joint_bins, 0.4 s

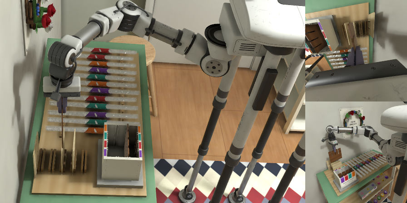R joints 20 105 -85 81 -75 97 -33, 772 217 267, 0 0 -100, 100 9 0, 2. Torso joints 641. Base. Camera 688 1304 1366, -13 -71 -69, -99 6 13

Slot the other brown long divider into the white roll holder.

146 134 140 191 142 120 184 1 128 128 128 128
